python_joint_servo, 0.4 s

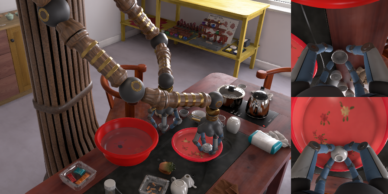R joints 5 49 -72 53 47 -78 5, 733 26 21, 0 0 -100, 76 65 0, 51, tips 0 -35 178, 33 0 178, 0 36 178, -38 0 178. L joints 55 42 -116 109 37 -88 89, 467 90 31, 0 0 -100, -93 -38 0, 67, tips 0 43 179, 43 0 179, 0 -43 179, -43 0 179. Torso joints 479. Base. Camera 955 -1294 1108, -34 78 -52, 91 41 2
right.servo_j([0.095, 0.852, -1.254, 0.921, 0.818, -1.358, 0.079])
right.gripper.move(0.051)
right.move_thumb(0.000, -0.035, 0.178)
right.move_index(0.033, 0.000, 0.178)
right.move_middle(0.000, 0.036, 0.178)
right.move_ring(-0.038, 0.000, 0.178)
left.servo_j([0.965, 0.735, -2.021, 1.904, 0.644, -1.538, 1.546])
left.gripper.move(0.067)
left.move_thumb(0.000, 0.043, 0.179)
left.move_index(0.043, 0.000, 0.179)
left.move_middle(0.000, -0.043, 0.179)
left.move_ring(-0.043, 0.000, 0.179)
torso.move(0.479)
base.move(0.000, 0.000, 0.000)

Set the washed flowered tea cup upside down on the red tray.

right.servo_j([0.093, 0.849, -1.254, 0.916, 0.814, -1.350, 0.079])
right.gripper.move(0.036)
right.move_thumb(0.000, -0.030, 0.177)
right.move_index(0.028, 0.001, 0.176)
right.move_middle(0.001, 0.028, 0.176)
right.move_ring(-0.031, 0.000, 0.176)
left.servo_j([0.968, 0.731, -2.026, 1.894, 0.638, -1.527, 1.542])
left.move_thumb(0.000, 0.043, 0.180)
left.move_index(0.043, 0.000, 0.178)
left.move_ring(-0.044, 0.000, 0.179)
